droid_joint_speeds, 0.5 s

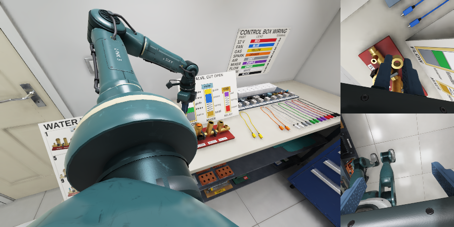R joints -6 124 35 121 -47 92 -135, 308 -280 368, 0 0 -100, 0 -100 0, 110. L joints 18 118 -42 110 -69 63 -47, 290 524 161, -1 -1 -100, 72 69 -1, 18. Torso joints 413. Base. Head 71 38. Camera 57 81 533, 26 74 -62, 95 -33 0

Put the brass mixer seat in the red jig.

[0.00, -0.01, 0.00, 0.00, 0.00, 0.00, 0.00, 0.00, -0.78, -0.56, 1.26, -0.14, -0.42, 0.51, 0.62, 0.90, 0.001, 0.000, 0.000, 0.000, 0.00, 0.00]
